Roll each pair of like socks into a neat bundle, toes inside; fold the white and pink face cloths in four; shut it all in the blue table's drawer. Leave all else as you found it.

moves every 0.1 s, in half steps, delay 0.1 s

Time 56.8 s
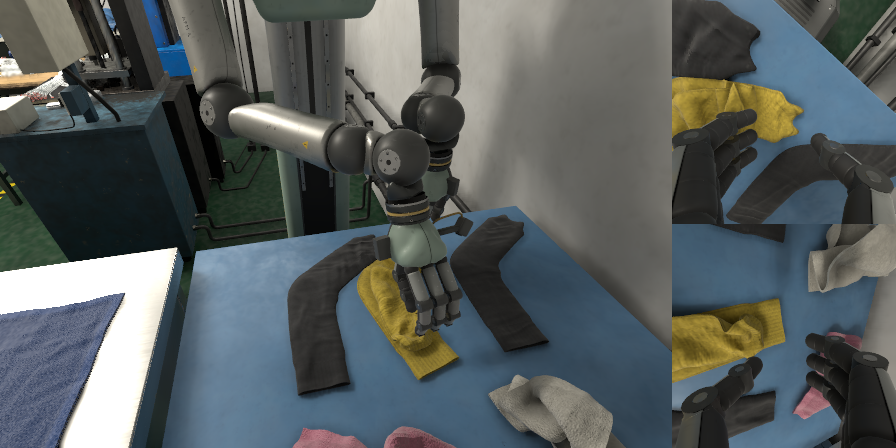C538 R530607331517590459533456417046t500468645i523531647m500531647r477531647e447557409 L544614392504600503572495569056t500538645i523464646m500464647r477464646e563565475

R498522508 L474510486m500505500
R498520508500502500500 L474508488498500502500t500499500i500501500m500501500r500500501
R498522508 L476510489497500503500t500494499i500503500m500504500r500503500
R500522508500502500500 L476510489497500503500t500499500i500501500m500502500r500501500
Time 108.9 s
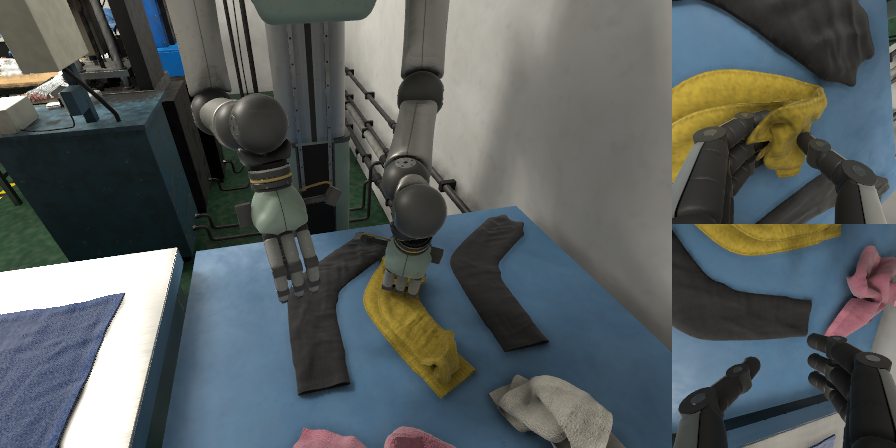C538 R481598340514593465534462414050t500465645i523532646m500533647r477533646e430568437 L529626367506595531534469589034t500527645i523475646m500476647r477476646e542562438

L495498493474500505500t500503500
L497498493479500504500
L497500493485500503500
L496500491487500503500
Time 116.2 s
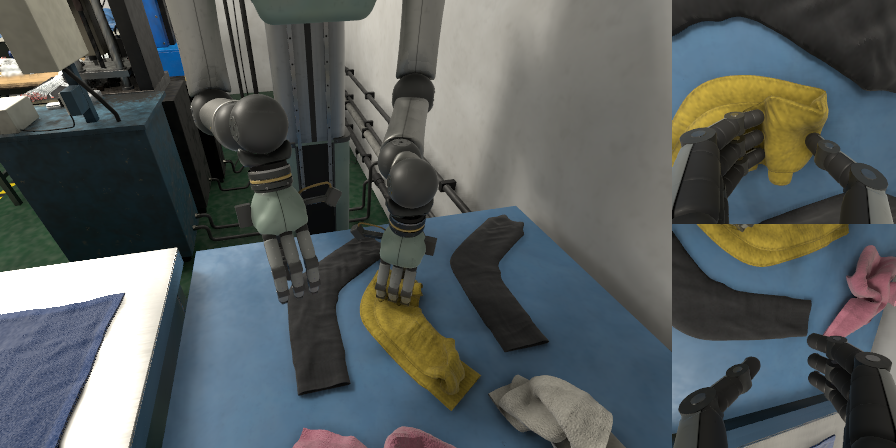C538 R481598340514593465534462414050t500465645i523532646m500533647r477533646e430568437 L526628363500600502536498593051t500536645i523467646m500467646r477470647e541566450

L498502498502500500500t500501500i500493500m500493500r500501500
L498500498t500491499i500504500m500504500r500505499
L499500496t500481497i500511500m500510500r500510498
L499500496t500500501i500500501m500499501r500498500
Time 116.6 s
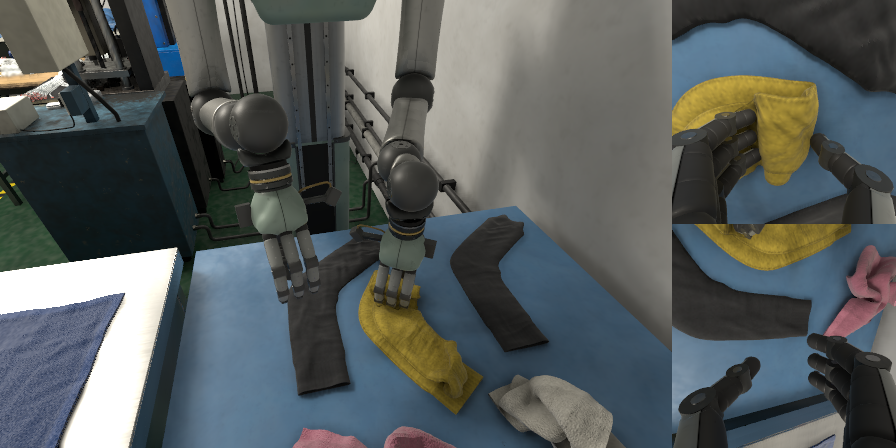C538 R480598340514593465534462414050t500465645i523532646m500533647r477533646e430568437 L526628362500600503537497593048t500532644i523466646m500467645r477473646e541565449

L498500498t500501501i500500501m500500501
L498500500498500500500t500500501i500500501m500500501r500499501
L498502500t500489498i500505500m500505500r500506500
Lt500486497i500507500m500506500r500509499
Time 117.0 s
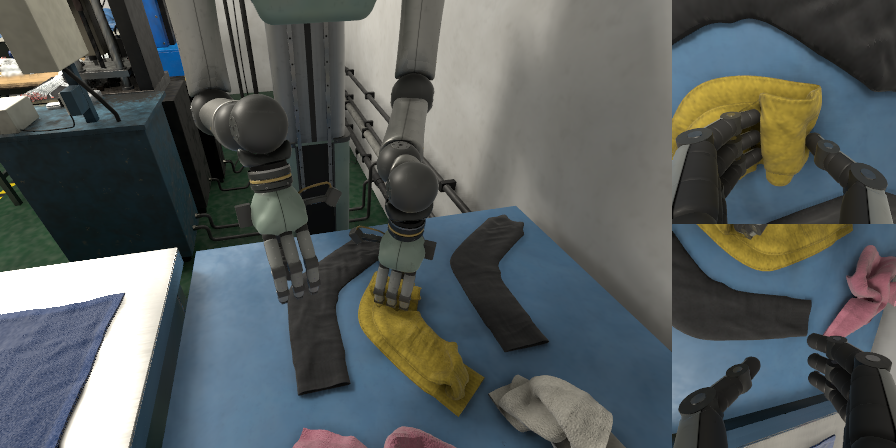C538 R480598340514593465534462414050t500465645i523532646m500533647r477533646e430568437 L525628361500600502536498593043t500529645i523469646m500469646r477473646e540565448

Lt500492498i500504499m500504500r500505499
Lt500497500i500503500m500503500r500503500
Li500502500r500502500
Lt500502501r500501500
Lr500501500
L502496502t500502501i500500501
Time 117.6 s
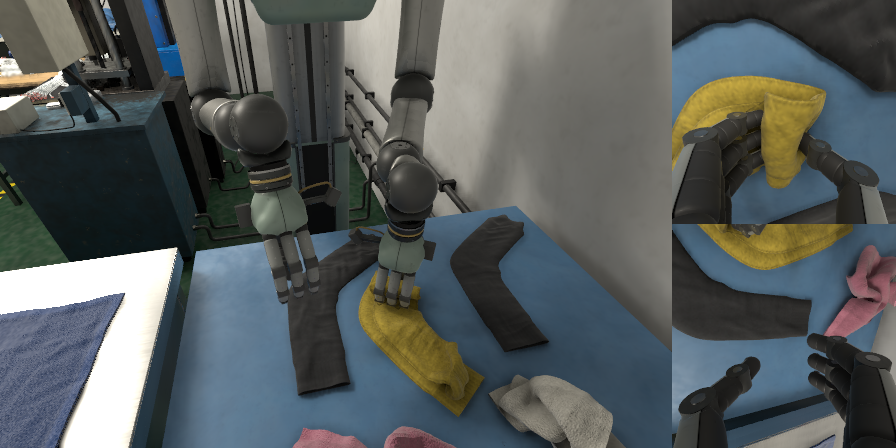C538 R480598340514593465534462414050t500465645i523532646m500533647r477533646e430568437 L525628360500600502536498593032t500522644i523474646m500473646r477479646e540565448

L500484502m500500501r500500501
L500474502
L500470502
L501470504498500500500
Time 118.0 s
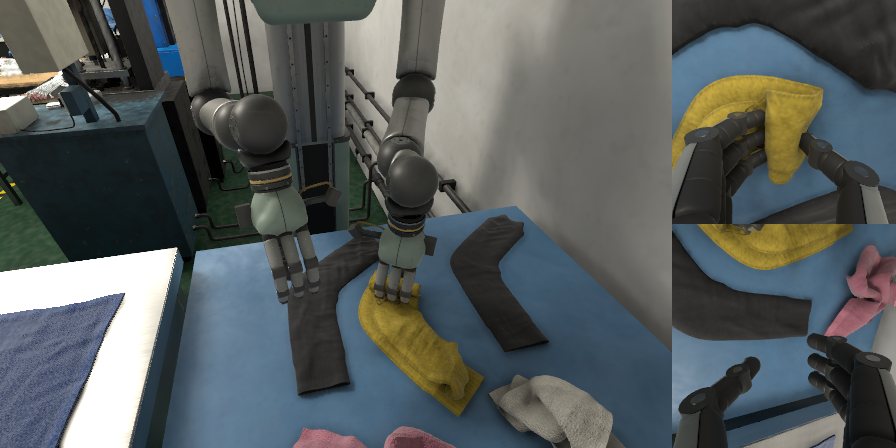C538 R481598340514593465534462414050t500465645i523532646m500533647r477533646e430568437 L525624361500600502536498593033t500524644i523473647m500473647r477478647e542565448

L502474509494500501500
L504478511489500502500
L504480511487500501500t500504501r500495500
L504484509489500502500t500508501i500497500m500497500r500492500
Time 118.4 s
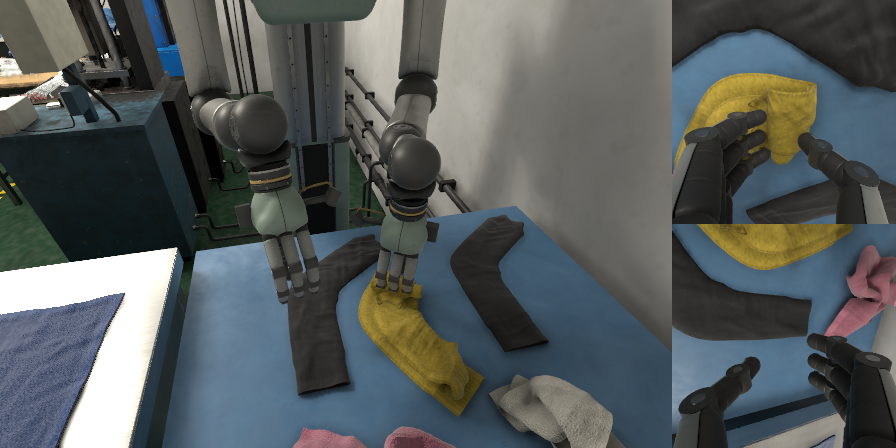C538 R481598340514593465534462414050t500465645i523532646m500533647r477533646e430568437 L526619362499600495536505593034t500524645i523473647m500473647r477478647e544566453

L503490507t500509500i500495500m500495500r500491500
Lt500507500
Lr500496500
hold
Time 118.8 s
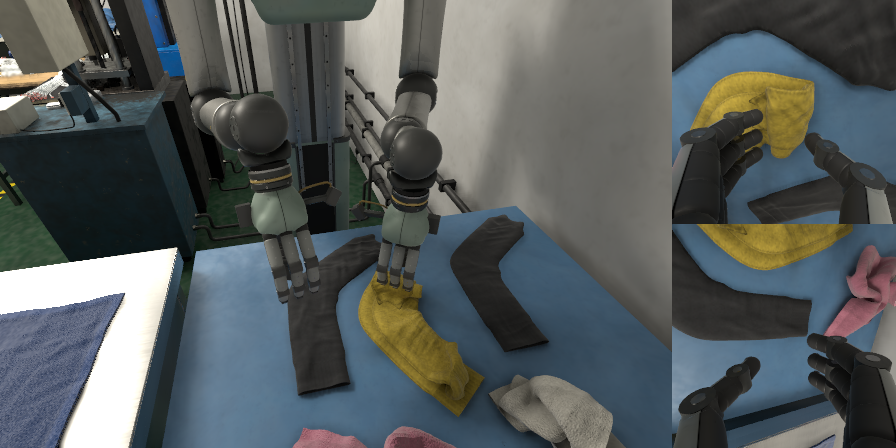C538 R481598340514593465534462414050t500465645i523532646m500533647r477533646e430568437 L526618362499600493536507593046t500532645i523469647m500469647r477469647e544567455

hold
hold
L500506502496500501500t500501500
L502512500494500501500t500504500i500497500m500497500r500496500
L502514500494502501500
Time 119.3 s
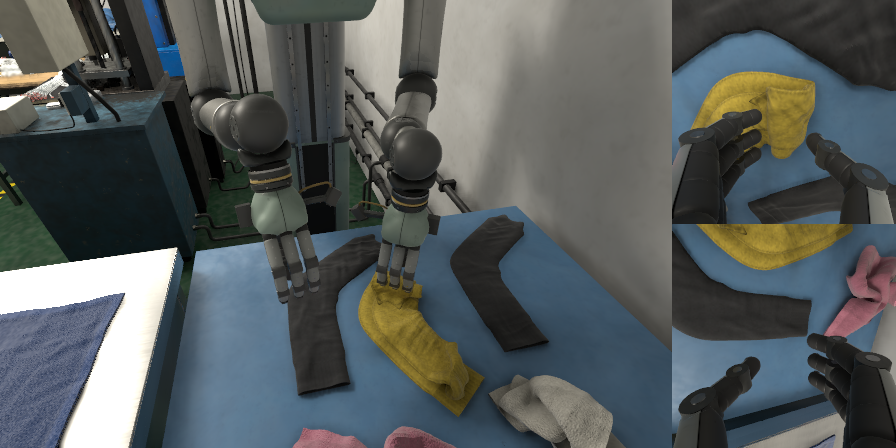C538 R481598340514593465534462414050t500465645i523532646m500533647r477533646e430568437 L526619362498600491536509593047t500533645i523468647m500468647r477468647e543567456

L502514500492502500500i500497500m500497500r500497500
L502516502492502500500
L502516502494502501500
L500516500
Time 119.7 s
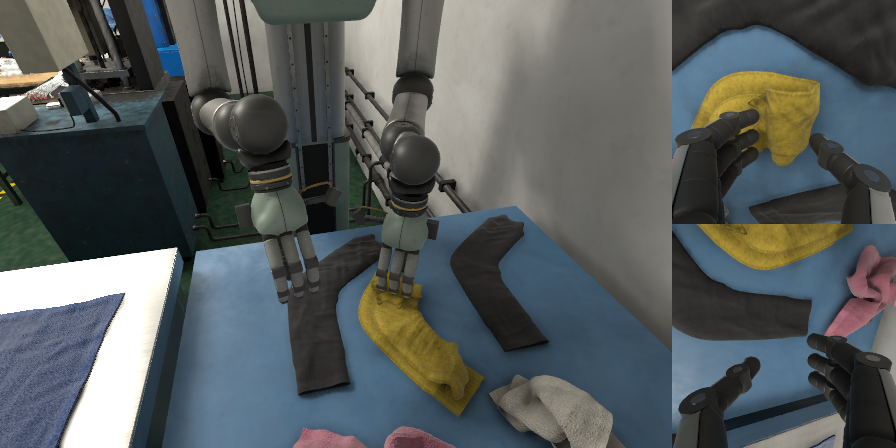C538 R480598340514593465534462414050t500465645i523532646m500533647r477533646e430568437 L527622362498599486538514592053t500536645i523466647m500466647r477465647e542567459

L500516502
L500518502
L500518502
L500516502
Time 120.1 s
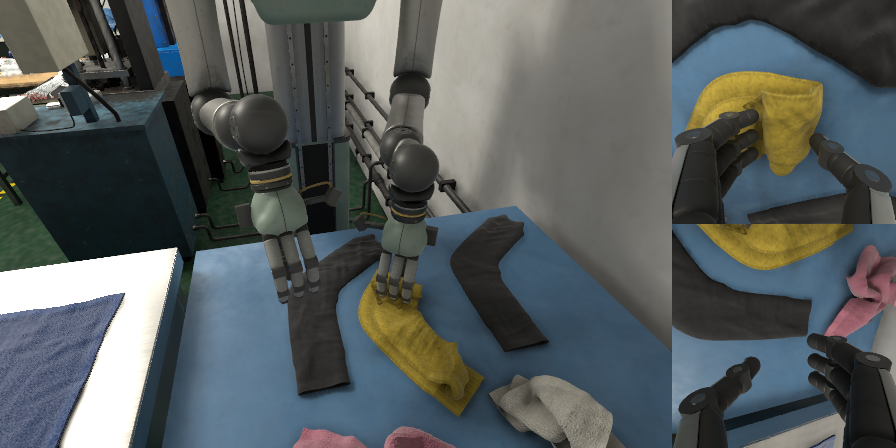C538 R481598340514593465534462414050t500465645i523532646m500533647r477533646e430568437 L527626362498599486538514591054t500536645i523465647m500465647r477465647e541567459

L502516502
L502510502
hold
hold
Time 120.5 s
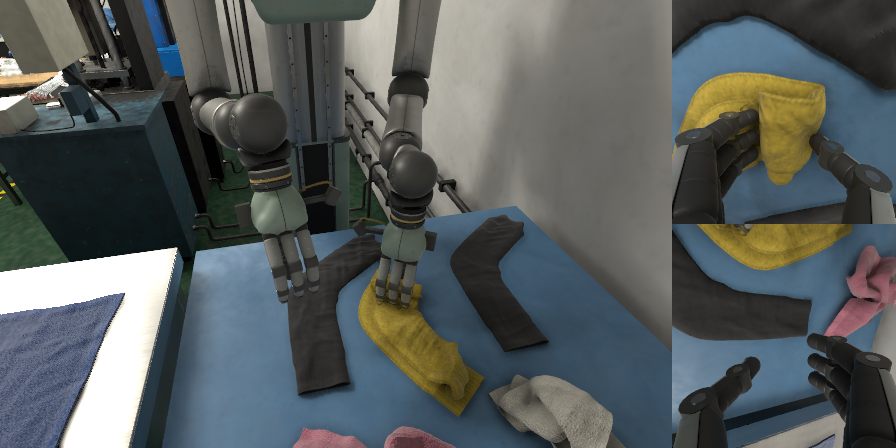C538 R480598340514593465534462414050t500465645i523532646m500533647r477533646e430568437 L527628362498599486538514591053t500536645i523465647m500465647r477465647e540567459

hold
L500506500496500501500t500499501i500502500m500502500r500502500
Lt500495501i500506500m500505500r500506500
L498506498t500491500i500509500m500509500r500509500
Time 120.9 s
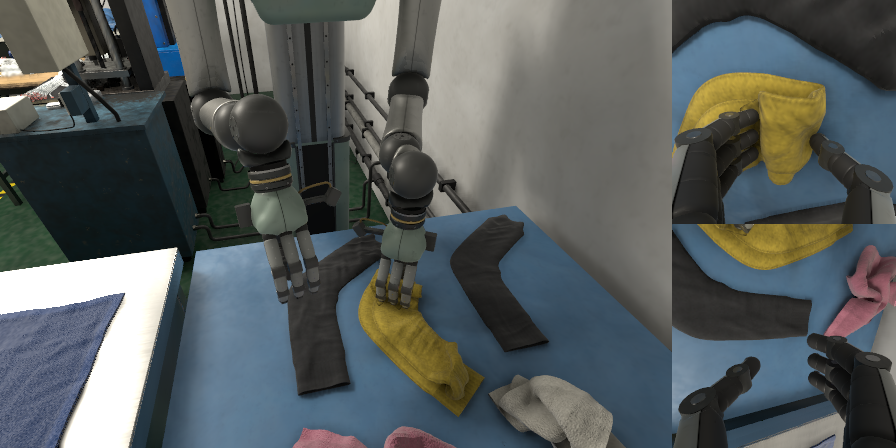C538 R480598340514593465534462414050t500465645i523532646m500533647r477533646e430568437 L526628362497599486538514591053t500537645i523466647m500466647r477466647e540567459

L497508495496500501500t500488500i500511500m500511500r500511500
L497506493t500488500i500512500m500512500r500512500
L497506495t500488500i500512500m500512500r500512500
L497504495t500488500i500512500m500512500r500511500
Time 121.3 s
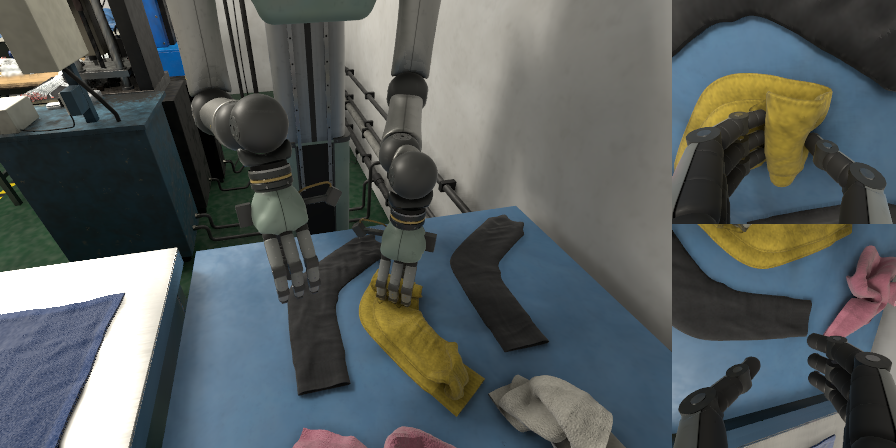C538 R481598340514593465534462414050t500465645i523532646m500533647r477533646e430568437 L526628361497599485538515591032t500527645i523478647m500477647r477478647e539567458

L498504498t500488500i500506499m500506499r500506499
L498502498502500500500t500495500i500505499m500505499r500505499
L497500497504500499500t500495500
L497498495507500497500t500496498i500503499m500503499r500503499
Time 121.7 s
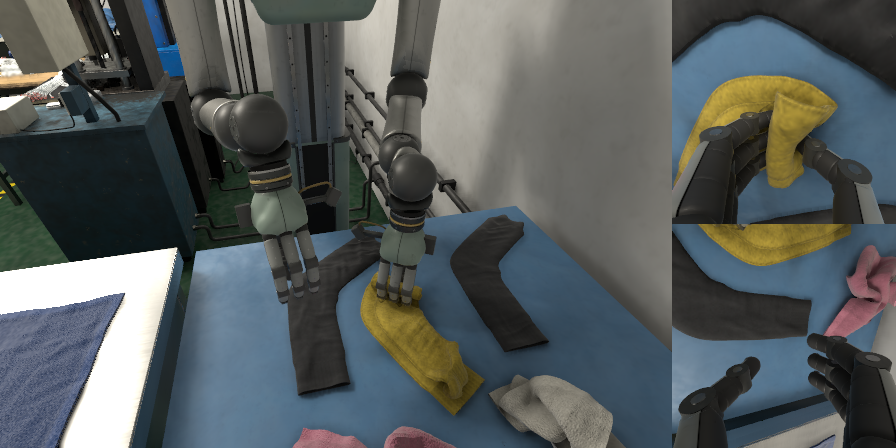C538 R480598340514593465534462414050t500465645i523532646m500533647r477533646e430568437 L526628359497599486538515591016t500518645i523485647m500485647r477486646e539567457

L497498493509500498500t500487495i500507498m500508498r500507498
L497498493513500499500t500480490i500511496m500512496r500511496
L497496493515500497500
L497496493522500494500t500484493m500510497r500507498
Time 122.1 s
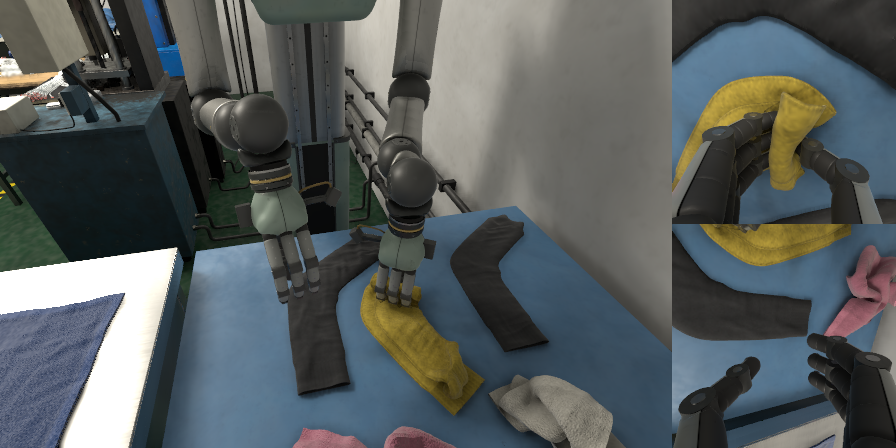C538 R481598340514593465534462414050t500465645i523532646m500533647r477533646e430568437 L525628358498600493538507592008t500513643i523490645m500488646r477492645e539565450

L497496493526500495500t500487494i500506498m500509497r500504498
L499496496517500497500t500488495i500505499m500508498r500503499
Lt500489495i500504499m500507498
Lt500490496r500502500
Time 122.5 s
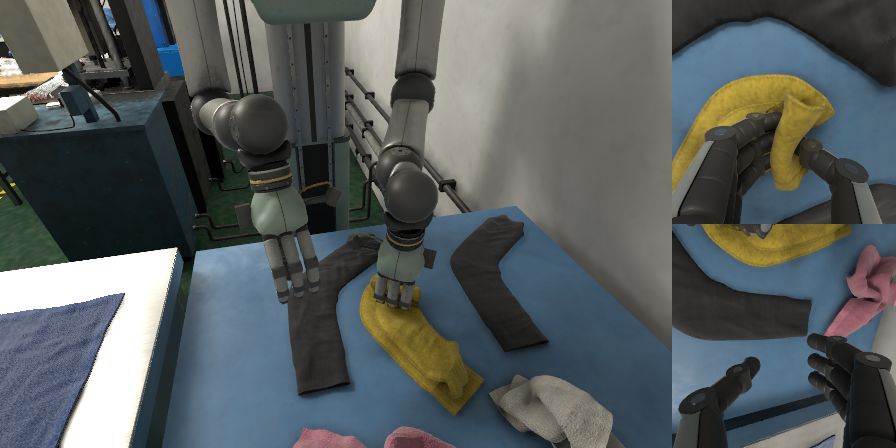C538 R480598340514593465534462414050t500465645i523532646m500533647r477533646e430568437 L525628357501600507538493592008t500514644i523491645m500488646r477493645e539563441

Lt500491496i500503499m500506498
Lt500492497r500501500
hold
Lt500493498i500502500m500505499
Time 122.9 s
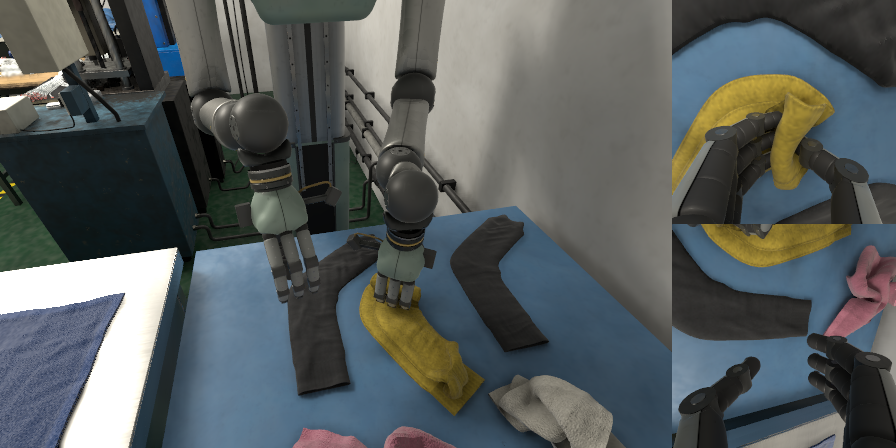C538 R480598340514593465534462414050t500465645i523532646m500533647r477533646e430568437 L525627357501600507538493592009t500514644i523491645m500488646r477492645e539563441

Lt500493498r500501500
L500496508t500494498m500504499
L503492523t500495498i500502499
L507492534t500496499i500501500r500501500
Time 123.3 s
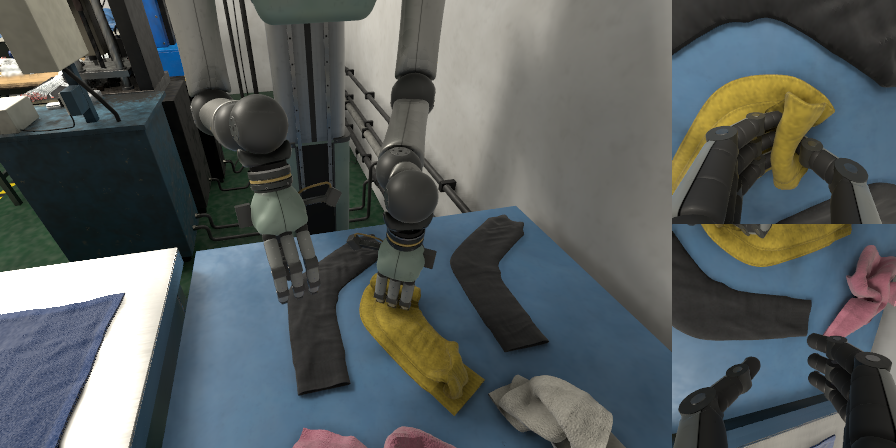C538 R480598340514593465534462414050t500465645i523532646m500533647r477533646e430568437 L525627358501600507538493592009t500514644i523490646m500488647r477492646e540564443

L508494539t500497499m500503499r500499500
L507496536t500498499
L507498534t500498499i500500499
L507500536m500502500
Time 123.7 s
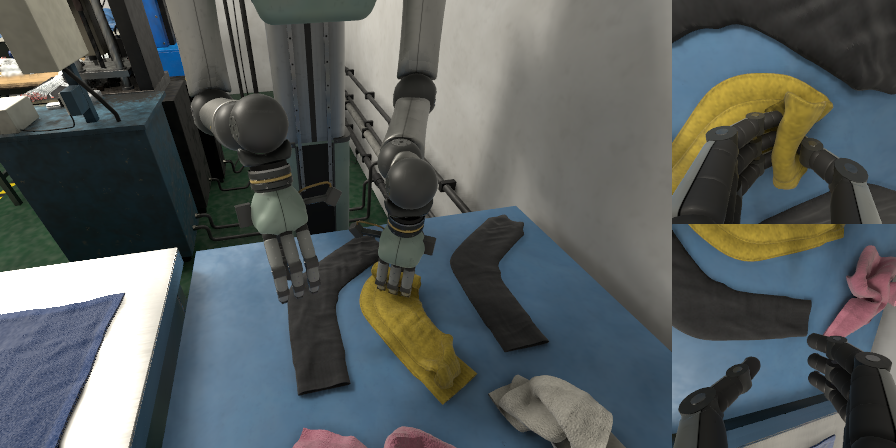C538 R481598340514593465534462414050t500465645i523532646m500533647r477533646e430568437 L526626365501600507538494592010t500515645i523490647m500488647r477491646e543566451

L505500536t500499500i500501500
L506500538t500498499i500501500
L507498536t500497499m500503499
L507500534t500497499
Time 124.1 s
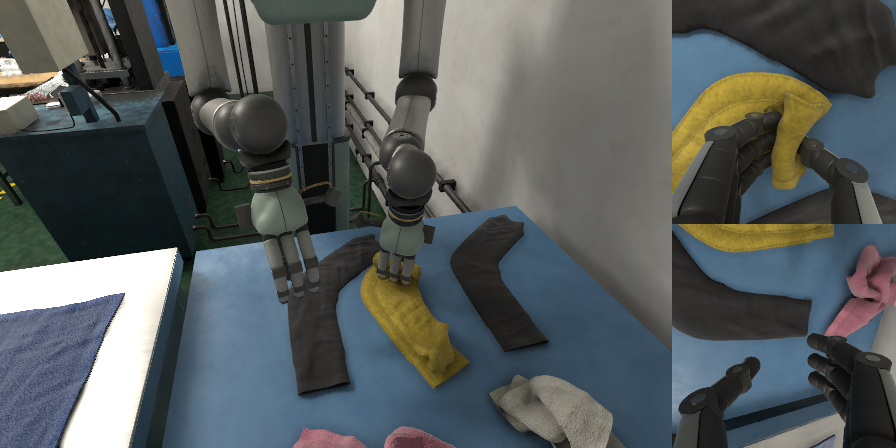C538 R480598340514593465534462414050t500465645i523532646m500533647r477533646e430568437 L528626373501600507538493592011t500516645i523489646m500487647r477490646e545567458

L507506534t500498499m500502499
L505508526
L501504513
hold
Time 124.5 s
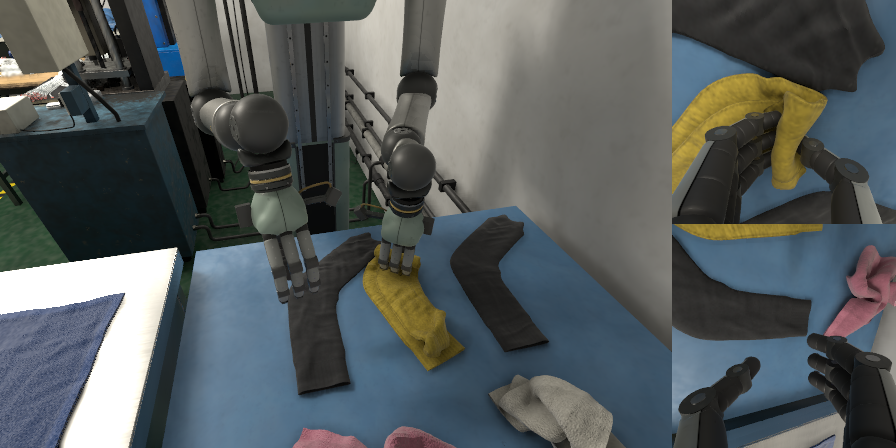C538 R481598340514593465534462414050t500465645i523532646m500533647r477533646e430568437 L529627378501600507538494592011t500516645i523489646m500488647r477490646e546568463

Lt500497499
Lm500503499
Lt500496499
L499500504498500500500t500497499m500502499
L501502506487500501500t500503500i500494500m500496500r500494501
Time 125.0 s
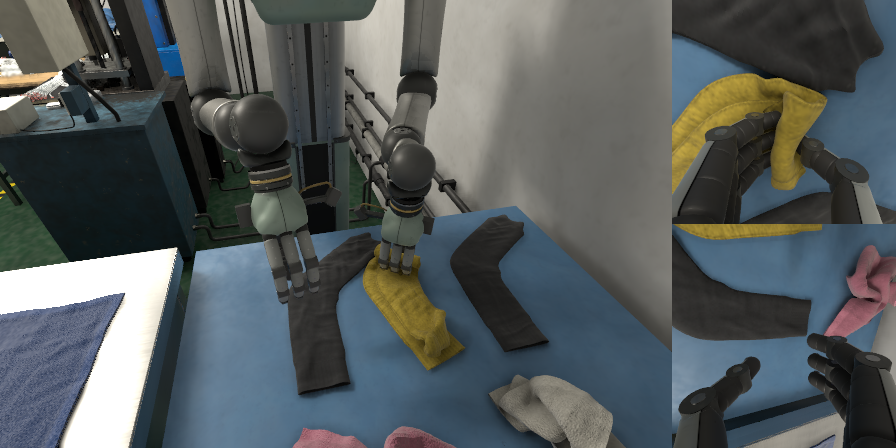C538 R481598340514593465534462414050t500465645i523532646m500533647r477533646e430568437 L529627378501600506538494592010t500515645i523489646m500488647r477490646e546568463

L502504509479500504500t500514500i500484500m500485500r500483501
L504504511476500505500t500519500i500483500m500483500r500479500
L504502511479500504500t500518500i500480500m500480500r500481500
L502504509481500502500i500482500m500483500
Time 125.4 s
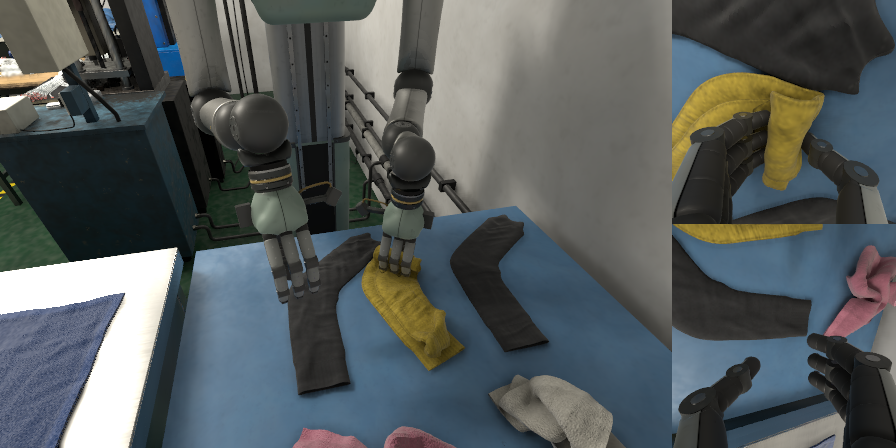C538 R481598340514593465534462414050t500465645i523532646m500533647r477533646e430568437 L529628380498600491538509592040t500530645i523474646m500473647r477472647e545568474

L502504509485500503500t500506500i500485500m500487499
L502504509i500492500m500497500
L504506509i500501500m500502500
L504506511t500505501i500504500r500499500
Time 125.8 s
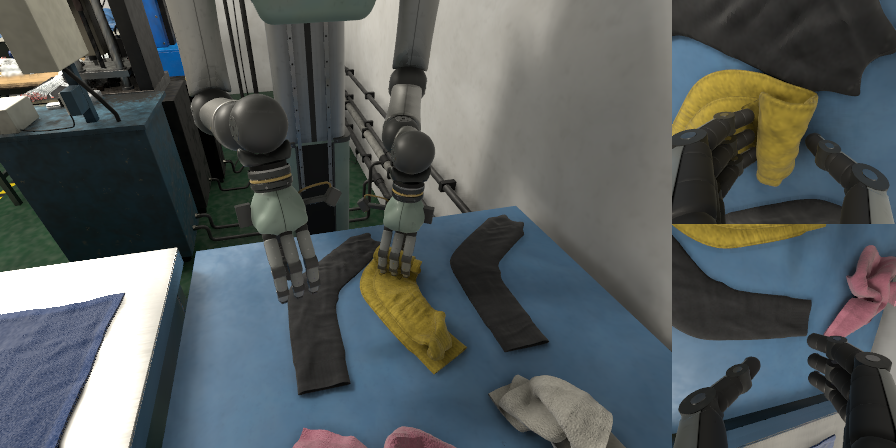C538 R480598340514593465534462414050t500465645i523532646m500533647r477533646e430568437 L530628381497599484538516591051t500532644i523461646m500463646r477467647e543568479

L503506513502500498500t500506501i500505500m500503500
L504506511t500508501
L504506511504500499500
L504504511t500509501
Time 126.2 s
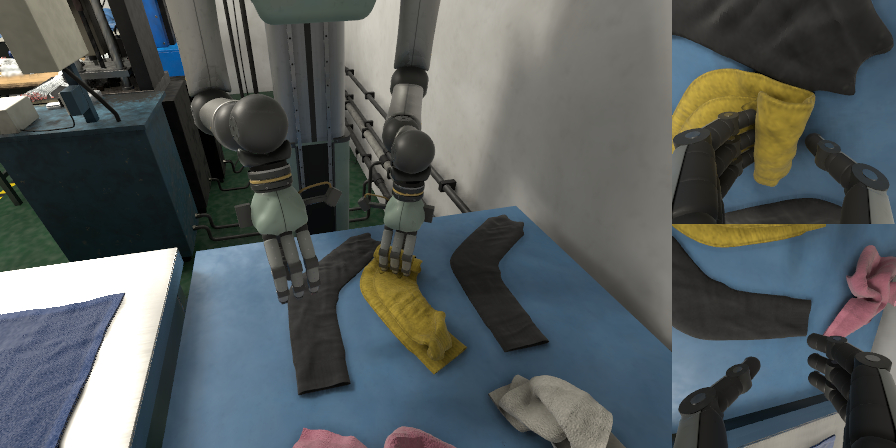C538 R480598340514593465534462414050t500465645i523532646m500533647r477533646e430568437 L530628382498599486538514592050t500533644i523465646m500466646r477466647e545568479

L502504509504500501500t500509501
L502504509
L502504509t500507501
hold
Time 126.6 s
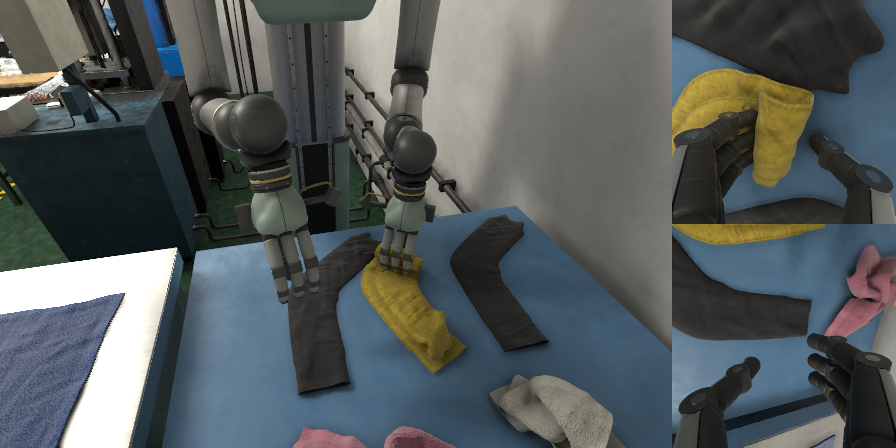C538 R480598340514593465534462414050t500465645i523532646m500533647r477533646e430568437 L531628383497599488538512592053t500536644i523466646m500466646r477466647e544568480

L501504506500500498500
Lt500506501
hold
Lt500505501
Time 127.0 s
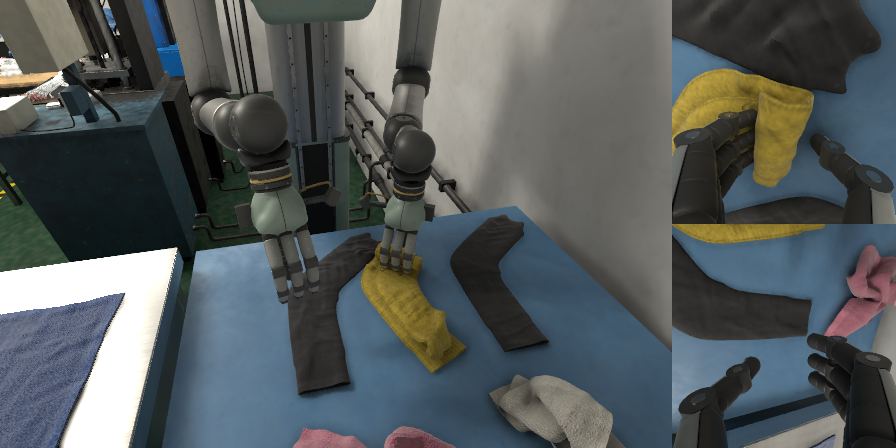C538 R480598340514593465534462414050t500465645i523532646m500533647r477533646e430568437 L531628383498599488538512592054t500537645i523466646m500466646r477466647e546568479

L501502504t500504501
L501490504
L501478504t500503501
L499470504498500502500t500498500
L501474506493500503500t500496499
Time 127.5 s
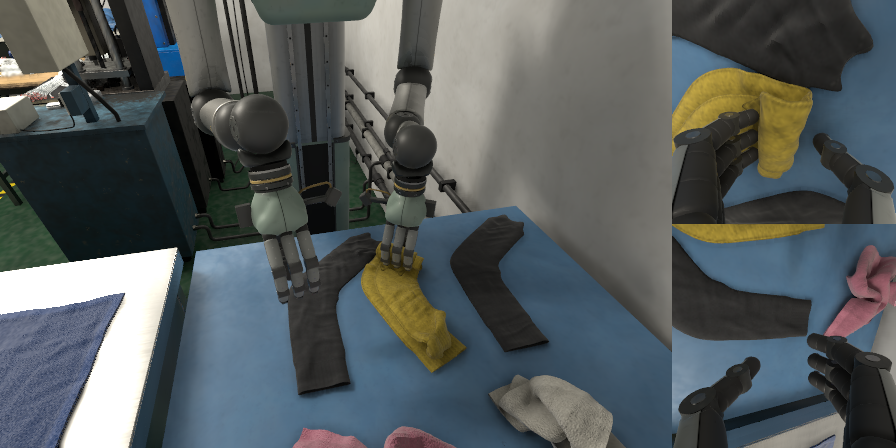C538 R481598340514593465534462414050t500465645i523532646m500533647r477533646e430568437 L531624384498599487538512592057t500540646i523466646m500466646r477466647e547568480

L502480511489500502500
L503484513487500501500t500497499
L503486513487500501500t500498500
L504488511489500502500
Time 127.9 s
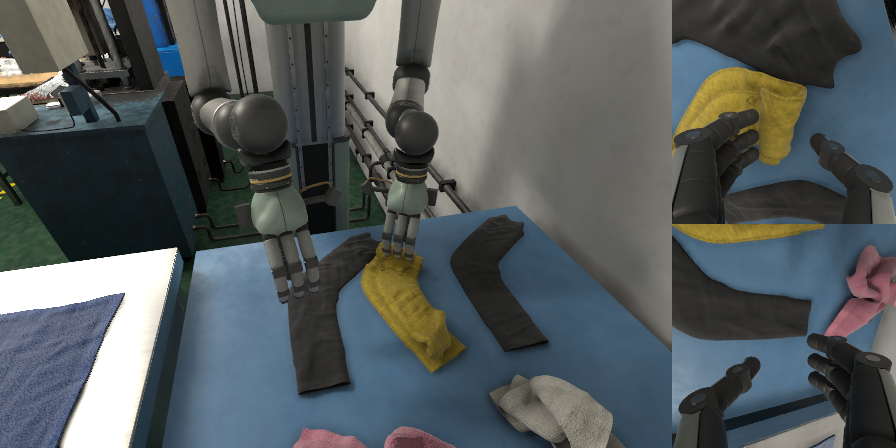C538 R481598340514593465534462414050t500465645i523532646m500533647r477533646e430568437 L532621386496598479538521590054t500537645i523466646m500466646r477466647e546566487

L503492507493500503500
hold
hold
hold
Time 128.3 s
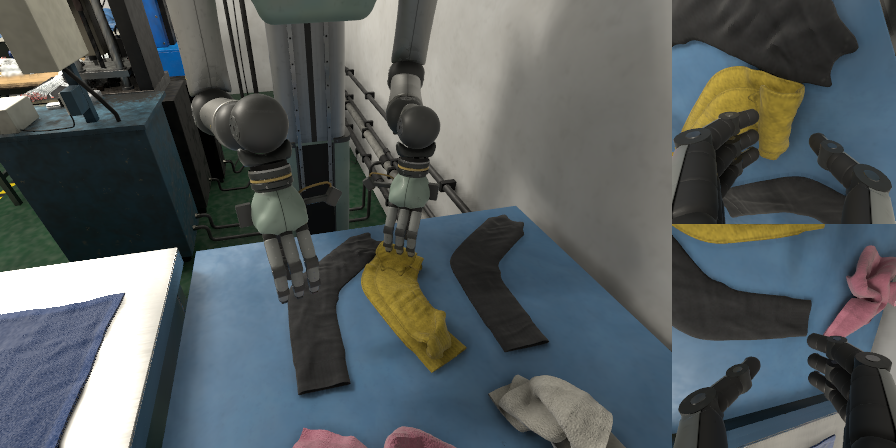C538 R481598340514593465534462414050t500465645i523532646m500533647r477533646e430568437 L532620387495597476537524590053t500536645i523466646m500466646r477466647e544566490

hold
hold
hold
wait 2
L498502500490502500500t500497500i500502500m500503500r500503500
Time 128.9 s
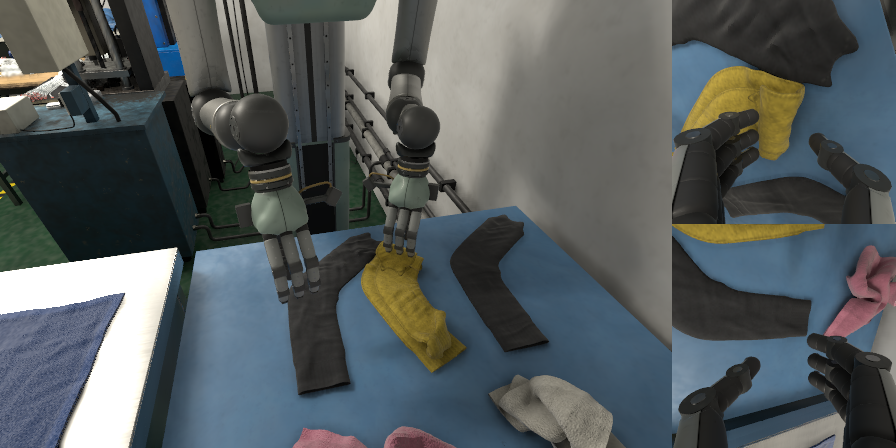C538 R481598340514593465534462414050t500465645i523532646m500533647r477533646e430568437 L532620387495597476537524590053t500536645i523466646m500466646r477466647e544566490

L498504500481504502500t500494500i500506500m500506500r500506500e465490540
L498504502477506503500t500491500i500509500m500509500
L498504500477506503500t500495500i500505500m500505500r500505500
L497506497477506503500t500495500i500505500m500505500r500505500
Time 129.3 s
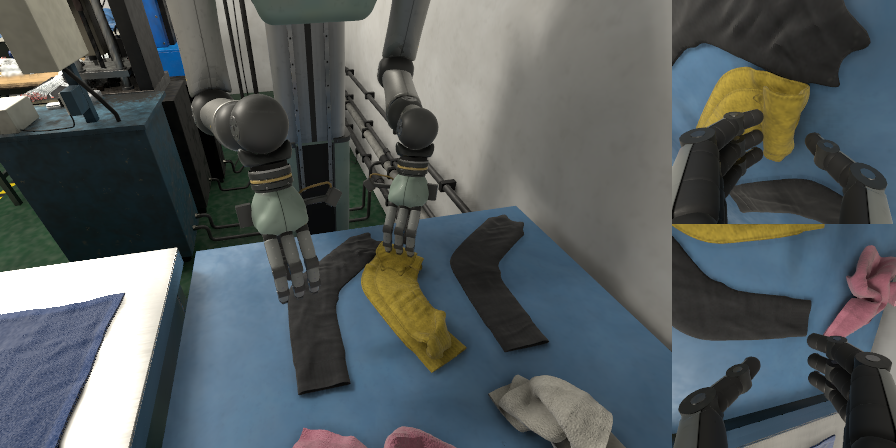C538 R481598340514593465534462414050t500465645i523532646m500533647r477533646e430568437 L532621386492592462540538584039t500530645i523472646m500473646r477472647e534563498

L497508497479506504500t500499500i500500501m500500501r500501500
L497512497485504503500t500493498i500503499m500503499r500503499
L497518495492500500500t500498500i500501500m500501500r500501500
L497522495496500499500t500497499i500502499m500502499
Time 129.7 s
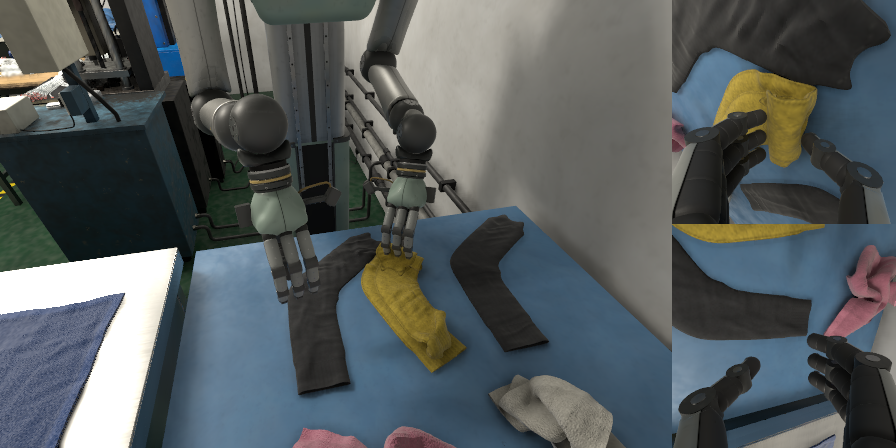C538 R480598340514593465534462414050t500465645i523532646m500533647r477533646e430568437 L531624384489587452541547578033t500526644i523474646m500475646r477475646e526561501

L497522495t500491498i500506499m500506499r500505499
L499512496t500500501i500502500m500501500r500502500
L498504500t500496499i500502500m500502500r500503499
Lt500492498i500504499m500504499r500505499
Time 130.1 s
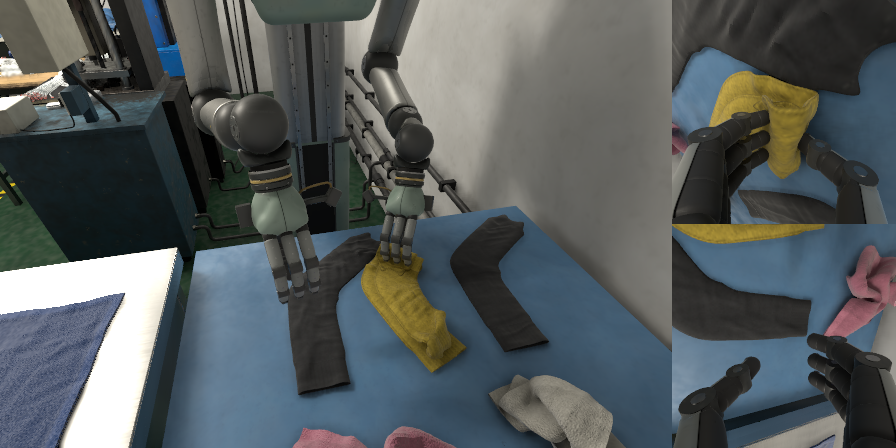C538 R481598340514593465534462414050t500465645i523532646m500533647r477533646e430568437 L530627383490587452542548577027t500522644i523477646m500477646r477477646e527561500

L500500502t500493498i500504499r500504499
Lt500497500i500502500m500502500r500502500
Lt500501501
Lt500503502
L498498500r500500501
hold
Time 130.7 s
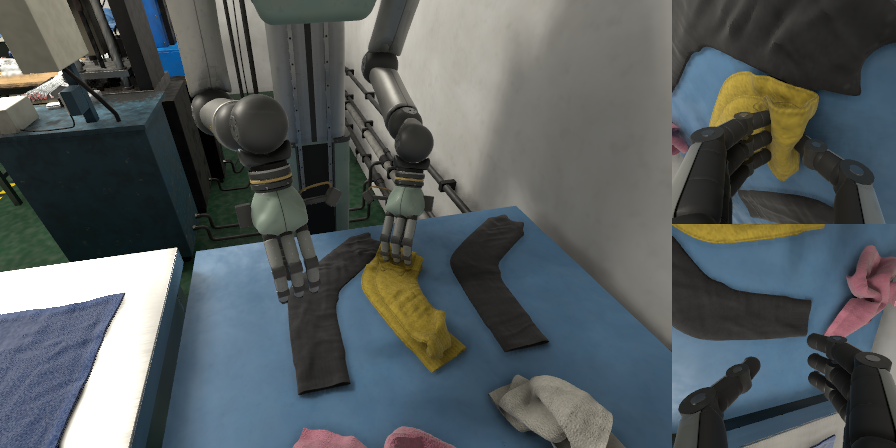C538 R481598340514593465534462414050t500465645i523532646m500533647r477533646e430568437 L530627383490587452542548577021t500518644i523480646m500480646r477480646e527561500

Li500500501
Lt500501500
hold
Lt500498499i500502499m500502500r500502499
L500500500498500502500t500494498i500504499m500504500r500504499
L498500500t500490497i500505499m500506499r500505499
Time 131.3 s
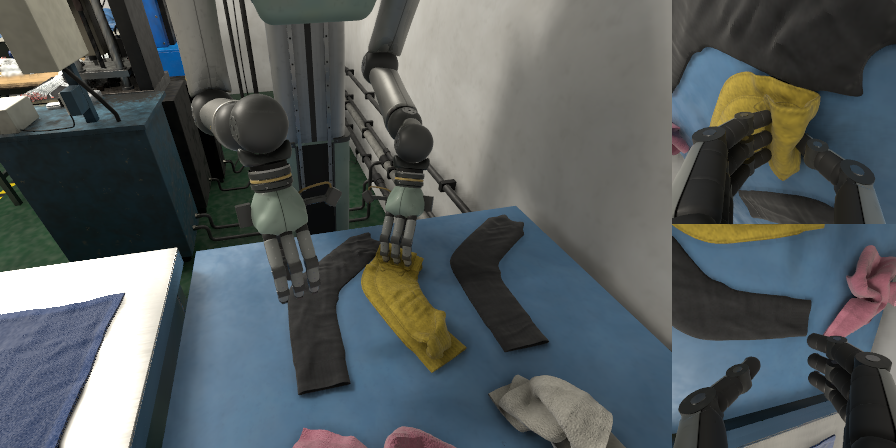C538 R481598340514593465534462414050t500465645i523532646m500533647r477533646e430568437 L530627383489587451542548577020t500518644i523481646m500481646r477481646e527561500

L498500500496500501500
L498502498494500501500t500493498i500504499m500504499r500504499
L498502498494500501500i500504499m500504499r500504499
L497502497493500503500t500495499
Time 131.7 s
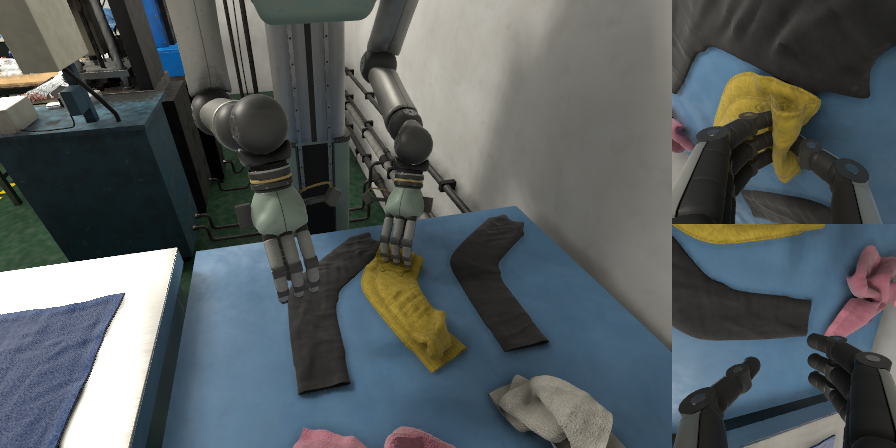C538 R481598340514593465534462414050t500465645i523532646m500533647r477533646e430568437 L530627382489585448541551575009t500511642i523485645m500485645r477485645e526561501

L496502499491500502500i500503500
L498502500489500502500m500504500r500502500
L498502500487500501500i500503500r500503500
L500502500489500502500t500495498m500505499
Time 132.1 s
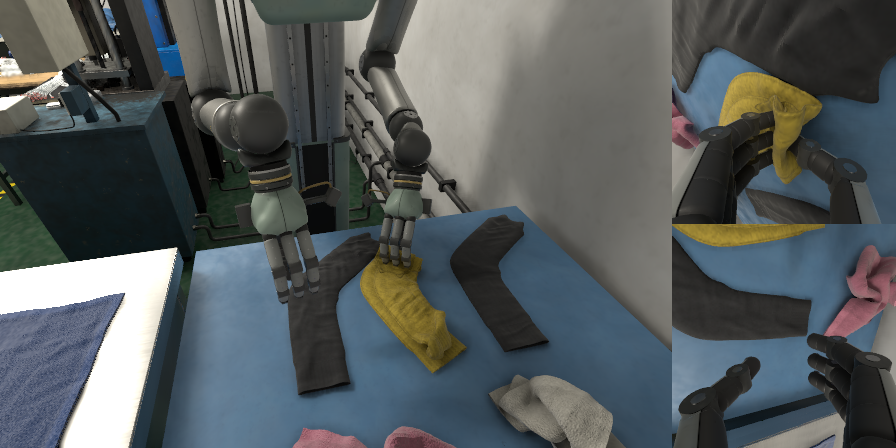C538 R481598340514593465534462414050t500465645i523532646m500533647r477533646e430568437 L529628381487580442540558571008t500511642i523486646m500485646r477487645e525560502

L500502500i500504499m500506498r500504499
hold
hold
Lt500494498
hold
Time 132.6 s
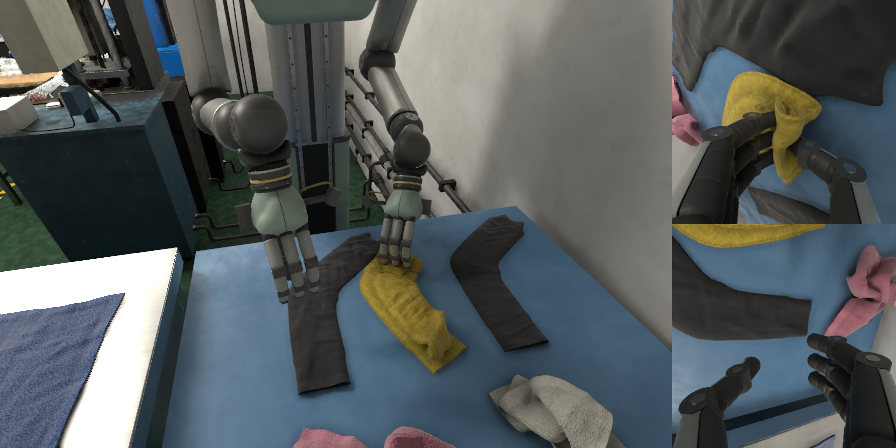C538 R481598340514593465534462414050t500465645i523532646m500533647r477533646e430568437 L529628381487579440540559570008t500510643i523488646m500485646r477488645e525560503

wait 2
L498494498510496500500
L497490493523492499500
L496488491529492498500
L494488491529492498500
